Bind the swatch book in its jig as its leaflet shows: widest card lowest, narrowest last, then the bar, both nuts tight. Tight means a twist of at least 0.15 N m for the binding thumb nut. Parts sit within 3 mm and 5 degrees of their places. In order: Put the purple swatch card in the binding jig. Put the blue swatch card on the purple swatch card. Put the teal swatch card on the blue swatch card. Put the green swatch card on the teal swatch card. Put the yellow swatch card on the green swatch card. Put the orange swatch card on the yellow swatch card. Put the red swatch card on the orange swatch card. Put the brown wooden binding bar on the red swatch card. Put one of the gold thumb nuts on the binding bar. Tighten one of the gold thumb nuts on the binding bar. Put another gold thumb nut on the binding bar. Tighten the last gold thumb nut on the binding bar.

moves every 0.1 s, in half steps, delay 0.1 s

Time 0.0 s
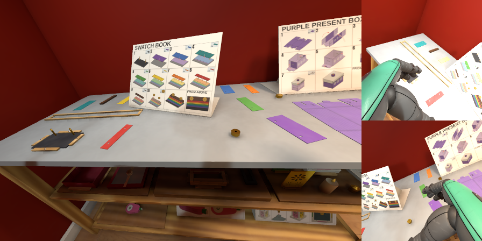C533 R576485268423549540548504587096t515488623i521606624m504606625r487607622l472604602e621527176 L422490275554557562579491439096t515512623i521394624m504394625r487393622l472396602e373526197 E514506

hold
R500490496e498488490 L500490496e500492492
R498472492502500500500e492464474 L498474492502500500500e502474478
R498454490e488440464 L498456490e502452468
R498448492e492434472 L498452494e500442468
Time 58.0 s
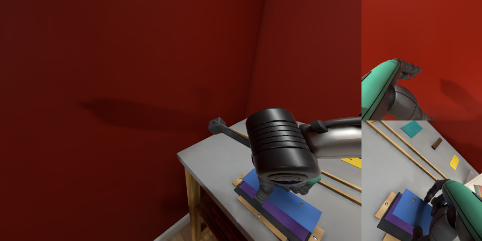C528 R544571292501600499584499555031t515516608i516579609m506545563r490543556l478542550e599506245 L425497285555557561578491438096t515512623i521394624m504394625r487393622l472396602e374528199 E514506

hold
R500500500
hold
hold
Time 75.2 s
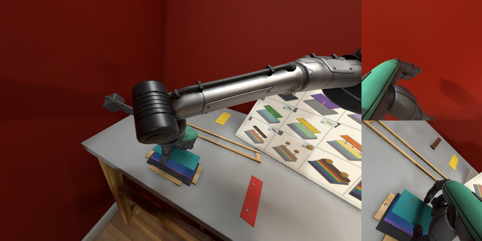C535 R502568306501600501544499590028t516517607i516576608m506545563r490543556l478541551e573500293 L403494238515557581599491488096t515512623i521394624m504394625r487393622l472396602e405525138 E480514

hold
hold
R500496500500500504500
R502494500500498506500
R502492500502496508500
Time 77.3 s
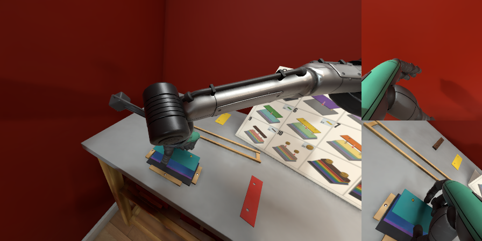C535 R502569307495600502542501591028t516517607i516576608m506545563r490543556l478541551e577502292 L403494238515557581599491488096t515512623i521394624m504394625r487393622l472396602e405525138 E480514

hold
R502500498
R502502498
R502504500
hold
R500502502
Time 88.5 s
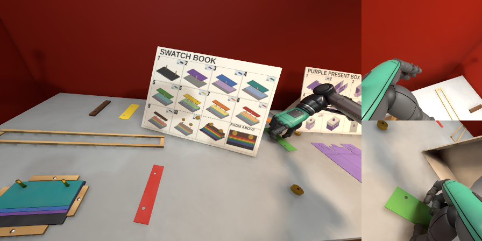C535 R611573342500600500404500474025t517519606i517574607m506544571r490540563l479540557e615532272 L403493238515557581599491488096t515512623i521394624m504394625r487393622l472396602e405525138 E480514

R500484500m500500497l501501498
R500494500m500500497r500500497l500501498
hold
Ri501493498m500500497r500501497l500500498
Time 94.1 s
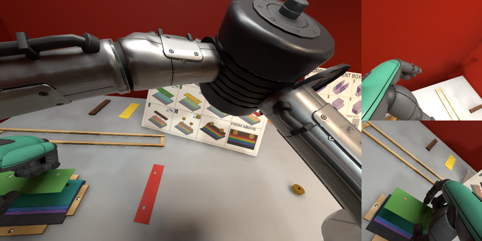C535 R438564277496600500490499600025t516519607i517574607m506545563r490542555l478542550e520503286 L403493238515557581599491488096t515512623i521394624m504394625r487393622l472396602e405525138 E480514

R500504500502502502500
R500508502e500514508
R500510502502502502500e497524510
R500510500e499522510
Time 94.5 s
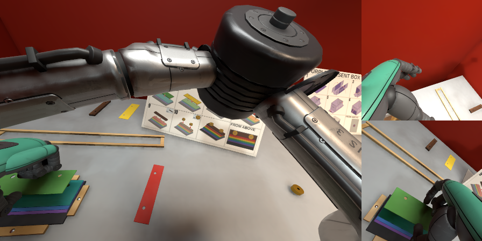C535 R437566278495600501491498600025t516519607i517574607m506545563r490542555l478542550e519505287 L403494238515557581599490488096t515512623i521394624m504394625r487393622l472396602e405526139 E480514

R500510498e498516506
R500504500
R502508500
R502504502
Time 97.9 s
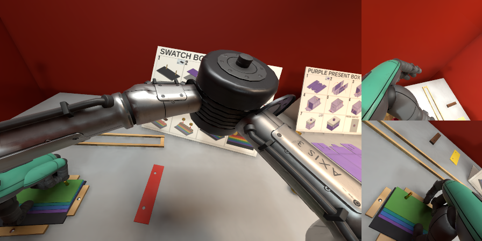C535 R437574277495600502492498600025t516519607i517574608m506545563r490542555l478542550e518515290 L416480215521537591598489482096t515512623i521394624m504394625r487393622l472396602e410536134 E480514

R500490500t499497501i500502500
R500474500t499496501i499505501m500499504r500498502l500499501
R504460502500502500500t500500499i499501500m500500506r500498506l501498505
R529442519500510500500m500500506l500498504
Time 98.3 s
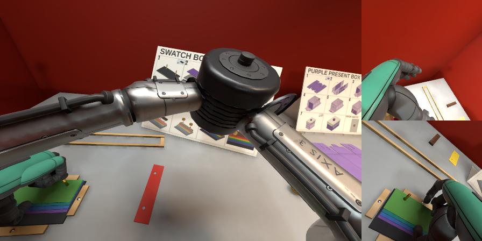C535 R437571277495600502492498600029t516516608i516576608m506545564r490542556l478542551e518514290 L416480215521537591598489482096t515512623i521394624m504394625r487393622l472396602e410536134 E480514

R558434537500522500500i500498499m500500506l501498506e550452505 Le500500500
R583440556500536500500m500499505r500500502e568424496
R597456563500548498500m500499504r500500502l501500504e568430492
R604468567498558498500r500500502l500500502e568444492
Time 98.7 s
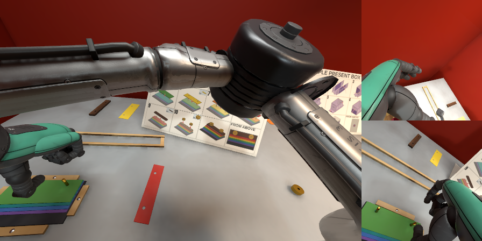C535 R447559285495600503507498600027t516517607i516576607m506544572r490540562l479539557e527504290 L416480215521537591598489482096t515512623i521394624m504394625r487393622l472396602e410536134 E480514

R604478569498560498500r500500502e562464497
R606484569498562498500r500500502l500500501e560476499
R606490569498562496500r500500502e556478495
R606492571498560498500e556476491
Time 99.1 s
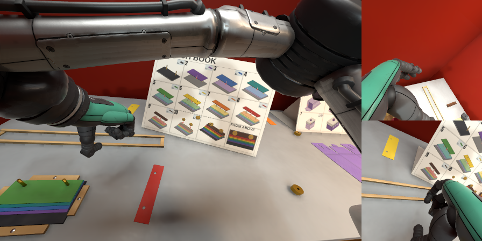C535 R468554300496600503547499588027t516517607i516576607m506543574r490540564l478539559e541496291 L416480216521537591598489482096t515512623i521394624m504394625r487393622l472396602e410536134 E480514

R606496571500558498500e554478489
R599500563500550498500e550490495
R585504554498538498500e544504502
R560508539498524498500e534508504
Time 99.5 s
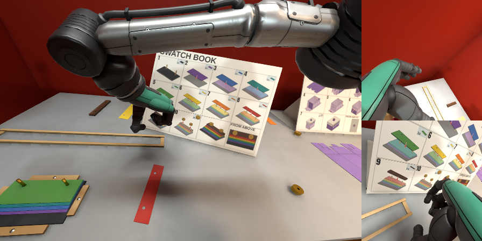C535 R489553316498600504578499563027t516517607i516576607m506543574r490540566l478539560e553492290 L416480216521537591598489482096t515512623i521394624m504394625r487393622l472396602e409536134 E480514

R537508524
R519504511
hold
hold
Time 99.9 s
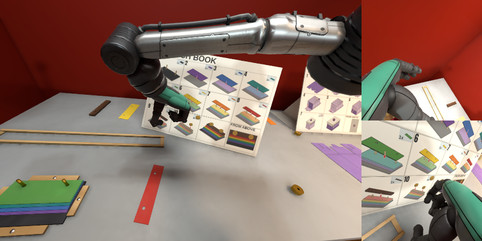C535 R498555322499600502584499554027t516517607i516576607m506543574r490540566l478539560e559494291 L416480216521537591598489482096t515512623i521394624m504394625r487393622l472396602e409536134 E480514

hold
B501502503
R500498500 B503508515
B505517531
B507526546
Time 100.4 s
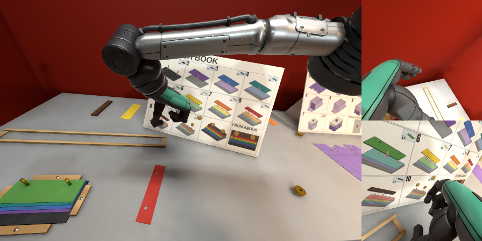C535 R498555322499600503584499554027t516517607i516576607m506543574r490540566l478539560e558494291 L416480216521537591598490482096t515512623i521394624m504394625r487393622l472396602e408536134 E480514

B508532558
B509536567
B510538570
B510538569
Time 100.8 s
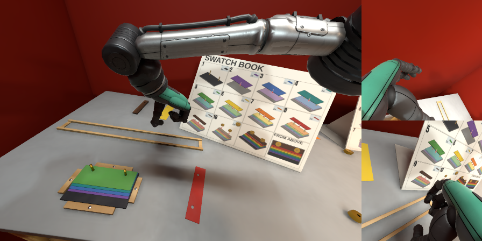C535 R498555322499600503584499554027t516517607i516576607m506543574r490540566l478539560e559494291 L416480216521537591598489482096t515512623i521394624m504394625r487393622l472396602e410536134 E480514

B509534563
B508529554
B506521540
B504513523
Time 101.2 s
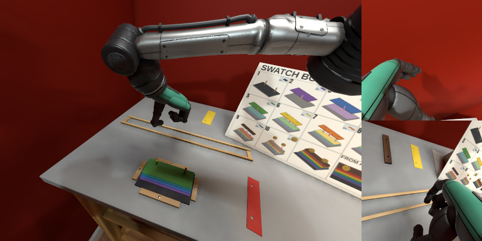C535 R498555322500600503584499554027t516517607i516576607m506543574r490540566l478539560e559494291 L416480216521537591598489482096t515512623i521394624m504394625r487393622l472396602e410536134 E480514

hold
hold
hold
hold
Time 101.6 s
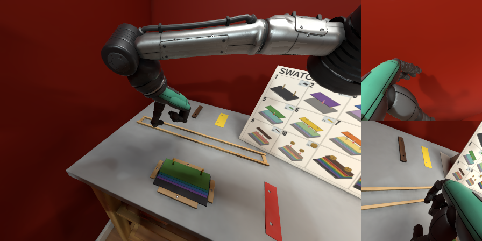C535 R498555322500600503584499554027t516517607i516576607m506543574r490540566l478539560e559494291 L416480216521537591598489482096t515512623i521394624m504394625r487393622l472396602e410536134 E480514

hold
hold
hold
R508490504
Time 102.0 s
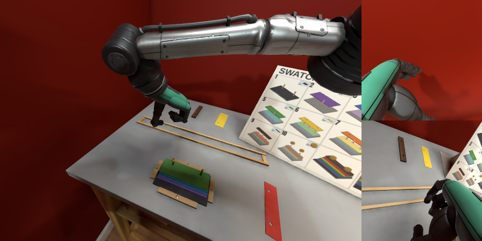C535 R498555322500600503584499554027t516517607i516576607m506543574r490540566l478539560e559494291 L416480216521537591598489482096t515512623i521394624m504394625r487393622l472396602e410536134 E480514

R519480511500502500500
R539472526500512500500
R562472539500524500500
R583480552498536500500
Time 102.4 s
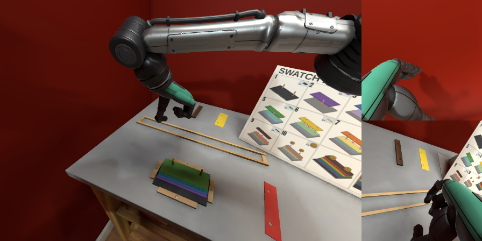C535 R502551325500600503586499551027t516517607i516576607m506543574r490540566l478539560e562493290 L416480216521537591598489482096t515512623i521394624m504394625r487393622l472396602e410536134 E480514

R595490561498546500500e534512500
R599504563500550500500e526514503
R597512563500552498500e520520507
R597520561500552498500e517526511
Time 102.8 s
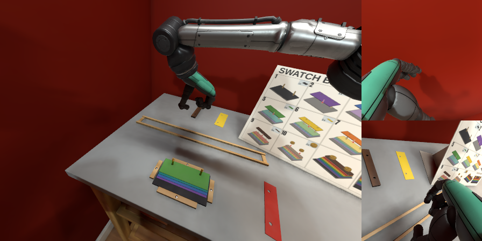C535 R520549338500600502597500523027t516517607i516576607m506543574r490540566l478539560e569495291 L416480216521537591598489482096t515512623i521394624m504394625r487393622l472396602e409536134 E480514

R595526559500554500500e507524514
R593534559500552500500e499528516
R591538557500550500500e493534520
R585544554500546500500e489540523
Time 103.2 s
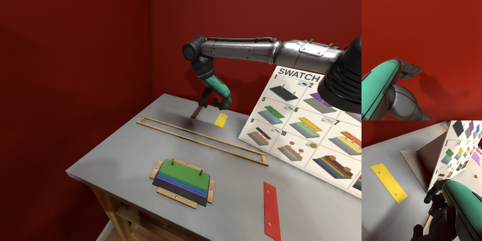C535 R539554352500600500599500484027t516517607i516576607m506543574r490540566l478539560e570501294 L416480216521537591598489482096t515512623i521394624m504394625r487393622l472396602e409536134 E480514

R575544548502538500500
R558542537502528500500
R541540526500520498500
R525530517500510498500
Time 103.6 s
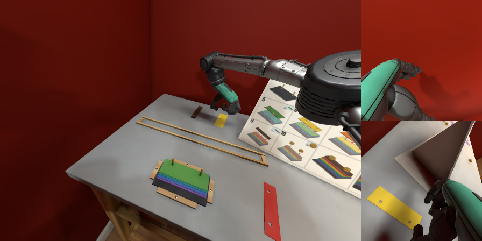C535 R554564363499600500590500457027t516517607i516576607m506543574r490540566l478539560e568510298 L416480216521537591598489482096t515512623i521394624m504394625r487393622l472396602e409536134 E480514

R515520509
R506508504502500500500
hold
hold
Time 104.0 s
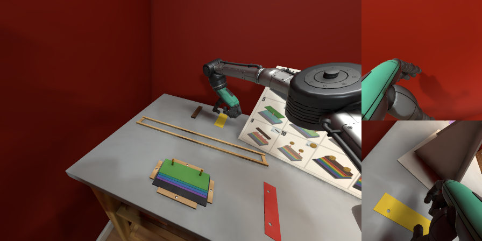C535 R558569366500600500588500452027t516517607i516576607m506543574r490540566l478539560e566514300 L416480216521537591598489482096t515512623i521394624m504394625r487393622l472396602e409536134 E480514

hold
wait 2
R498498500
hold
hold
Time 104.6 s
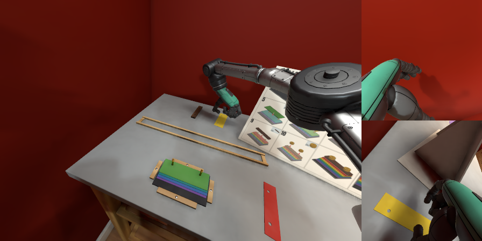C535 R558569366500600500588500452027t516517607i516576607m506543574r490540566l478539560e566514300 L416480216521537591598489482096t515512623i521394624m504394625r487393622l472396602e409536134 E480514

hold
R496506500
R494514500
R494522500
R496528500
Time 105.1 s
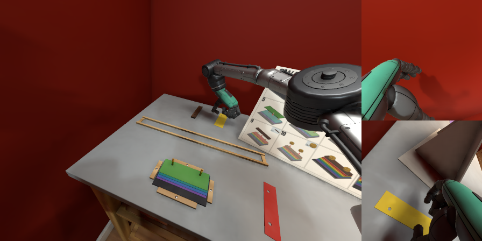C535 R557570366500600500588500452027t516517607i516576607m506543574r490540566l478539560e566515300 L416480216521537591598489482096t515512623i521394624m504394625r487393622l472396602e409536134 E480514

R498528500
R500524500
R500516500
R500512500t500503500i500498500
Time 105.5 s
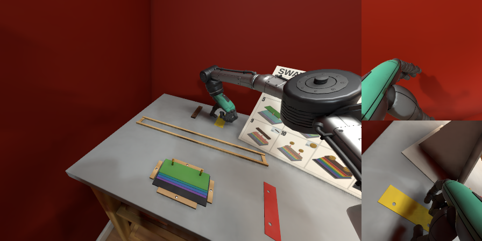C535 R557576366500600500588500452027t516517607i516576607m506543574r490540566l478539560e566517301 L416480216521537591598489482096t515512623i521394624m504394625r487393622l472396602e409536134 E480514

R500508500t501505500i501495501
R500506500i501495500
Rt501503500i501495500
R500504500i500495500
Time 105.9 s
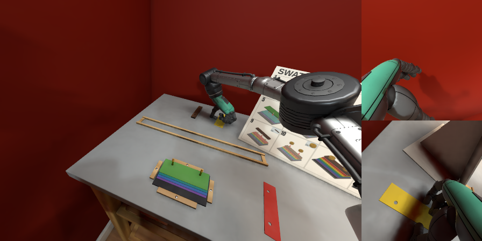C535 R557577366500600500588500452021t516521606i517572607m506543574r490540566l478539560e566518301 L416481216521537591598489482096t515512623i521394624m504394625r487393622l472396602e409536134 E480514

R500500500t500499500i500498500
R500494500t500502499i500496499m500500498r500500498l501500498
R498484500t500505498i501495498m500500497r500500497
R500474500m500500497l501500497
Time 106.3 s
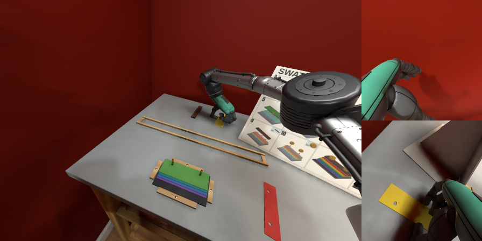C535 R557577366500600500588500452021t517521607i517571608m506543573r490540565l479539559e566518301 L416480216521537591598489482096t515512623i521394624m504394625r487393622l472396602e409536134 E480514

R500470500t500507498i501493498m500500497r500500497
R500474500m500500497r500500497l501500497
R500484500i501492498m500500497
Rm500500497r500501497l500500498
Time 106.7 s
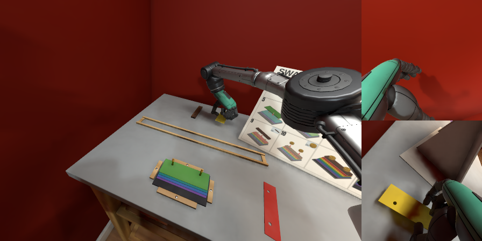C535 R557571366500600500588500452021t517521607i517571608m506544569r490540561l479539556e566516300 L416480216521537591598489482096t515512623i521394624m504394625r487393622l472396602e409536134 E480514

R500498500m500500497l500500498
Re494490498
Rm500500497r500501498l500501498
hold
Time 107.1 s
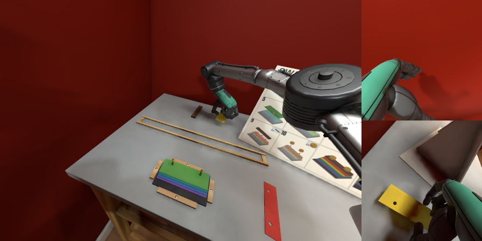C535 R557571366500600500588500452021t517521607i517571608m506544566r490541559l479539553e565515300 L416480216521537591598489482096t515512623i521394624m504394625r487393622l472396602e409536134 E480514

hold
R498496498500490500500m500501499r500501498l500501499
R492494496502476500500
R484488497502456502500
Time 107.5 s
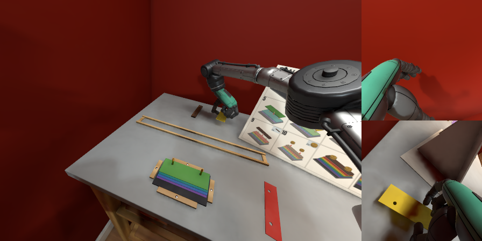C535 R556570366500600500590500457021t517521607i517571608m506544563r490542556l478541552e566513300 L416480215521537591598489482096t515512623i521394624m504394625r487393622l472396602e409536134 E480514

R476484495502440502500
R472480491502430502500
R469478490504426502500
R467474488504426500500e557486471
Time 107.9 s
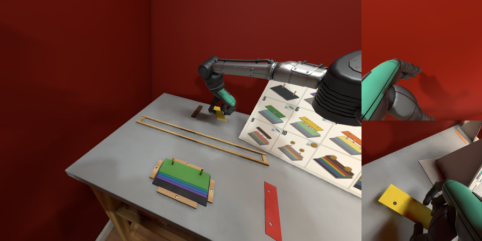C535 R551567364498600502600502500022t517521607i517571608m506544563r490542556l478541551e574507296 L416480215521537591598489482096t515512623i521394624m504394625r487393622l472396602e410536134 E480514

R465474484502426500500e559500473
R463472480500424500500e559508473
R463470476500424500500e559516473
R462470472502426500500e557522473
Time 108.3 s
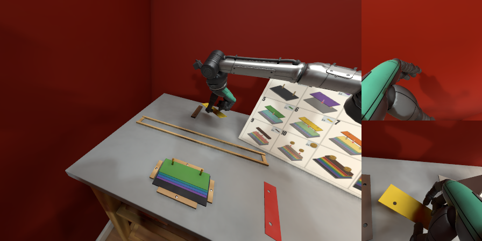C535 R544561360497600503585501553022t517521607i517571608m506544563r490542556l478541551e587506290 L416480216521537591598489482096t515512623i521394624m504394625r487393622l472396602e409536134 E480514

R464472468502426500500e552516469
R464476464500426500500e550522469
R466478462498424500500e550530469
R470482460498424500500
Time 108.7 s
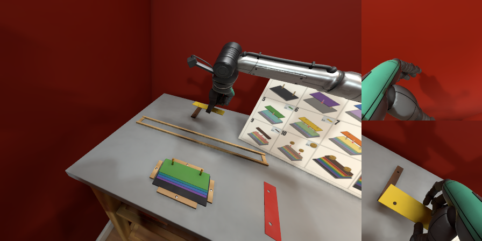C535 R536555353497600502545499589022t517521607i517571608m506544563r490542556l478541551e598510285 L416480216521537591598489482096t515512623i521394624m504394625r487393622l472396602e409536134 E480514

R474482457498426500500
R474486455498426502500
R474488455498424502500
R476492453498424502500
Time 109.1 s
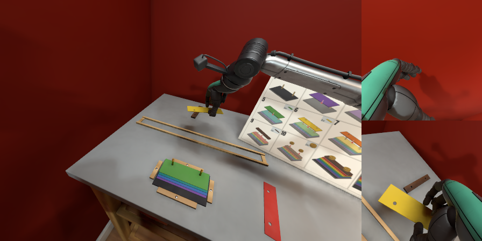C535 R531552344497600500491500600022t517521607i517571608m506545563r490542556l478541551e608517278 L416480216521537591598489482096t515512623i521394624m504394625r487393622l472396602e409536134 E480514

R476492453498424502500
R476494455498424502500e519514477
R476494455498426502500e513508483
R476496455498426504500e508510492
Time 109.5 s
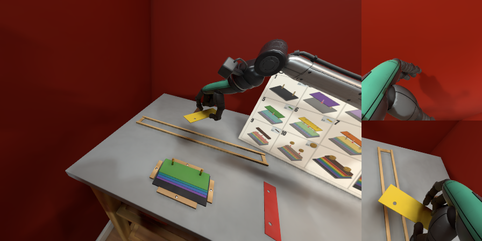C535 R526550334498600499440500580022t517521607i517571608m506545563r490542556l478541551e613521273 L416480216521537591598489482096t515512623i521394624m504394625r487393622l472396602e409536134 E480514

R476498455496424504500e500508502
R476500455496424502500t499506498i502492496r500501500l500501499e494500508
R474502455496424502500e489496517
R474506455496424502500e485494521
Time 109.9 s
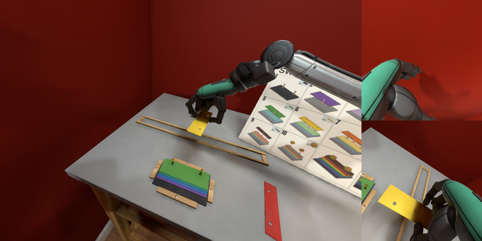C535 R522550323499600497407500537022t517521607i517571608m506545563r490543556l478542551e614522273 L416480215521537591598489482096t515512623i521394624m504394625r487393622l472396602e409535134 E480514

R474510453496424502500e479494527
R476514453496424502500e474496533
R476516455496426502500e470490534
R476520455498426502500
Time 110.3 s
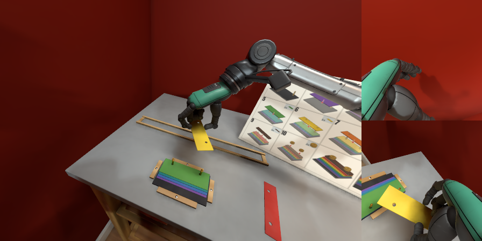C535 R517552314500600495402499482022t516521607i518571608m506545563r490543556l478542550e610521278 L416480216521537591598489482096t515512623i521394624m504394625r487393622l472396602e409536134 E480514

R476524453498424502500
R476528453498424500500
R476528455498426500500
R478528459498430500500e450498541
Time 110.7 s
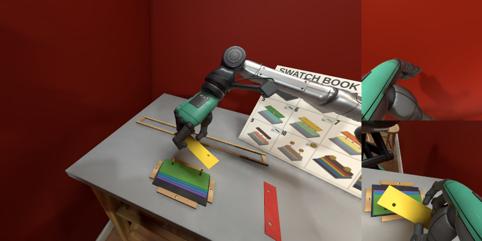C535 R513557304502600495425498433022t516521607i518571608m506545563r490543556l478542550e602520285 L416480216521537591598489482096t515512623i521394624m504394625r487393622l472396602e409536134 E480514

R480526463498436500500e452492535
R484522469500448500500
R489518475500460500500
R493512484498472500500
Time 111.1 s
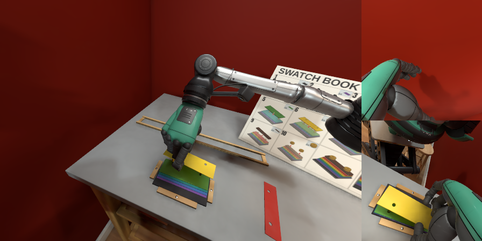C535 R509563296504600496460498408022t516521607i518571608m506545563r490543556l478542550e592520292 L416480216521537591598489482096t515512623i521394624m504394625r487393622l472396602e409536134 E480514

R496506492498482500500
R498502496
hold
hold
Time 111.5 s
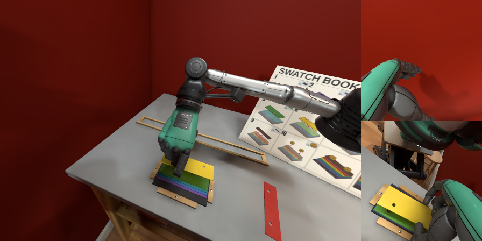C535 R508564294504600496471497404022t516521607i518571608m506545563r490543556l478542550e588520294 L416480216521537591598489482096t515512623i521394624m504394625r487393622l472396602e409536134 E480514

hold
R500506502502504496500
R500510502502508494500
R500512502502508494500
R500510502502504496500t501506498i500492497
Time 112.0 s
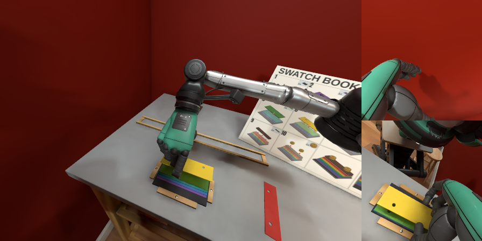C535 R508565295507600496467499405022t516521607i518571608m506545563r490543556l478542550e588520294 L416480216521537591598489482096t515512623i521394624m504394625r487393622l472396602e409536134 E480514

R500510500
R500508500
R502506500
R502504500
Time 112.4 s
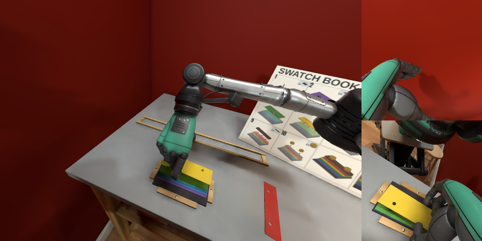C535 R508568295508600497466500406022t517521607i517571607m506545563r490543556l478542550e588521295 L416480216521537591598489482096t515512623i521394624m504394625r487393622l472396602e409536134 E480514

R500502500
R498502500
hold
R498502498
